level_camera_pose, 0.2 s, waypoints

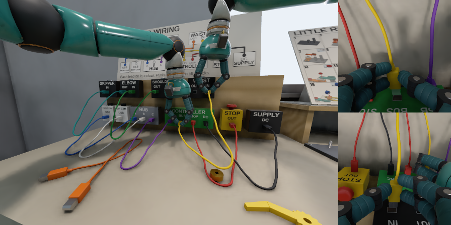R 129 -18 375, -6 99 12, -99 -7 8, 8, tips 0 -12 144, 12 12 146, -12 14 146. L 39 96 397, 11 99 9, -90 6 43, 8, tips 0 12 144, 12 -12 146, -12 -13 147. Base. Head 0 9. Camera 166, 0 16 99, 100 0 0
R532496344494599512401493508008t500500500i500500500m500500500 L510524349511599509410506543008t500500500i500500500m500500500 B500500500 E500500

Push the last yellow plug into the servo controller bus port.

R532495344494599511401493508000t500516492i500487495m500485494 L510524350510599510410505544000t500482491i500514494m500517492
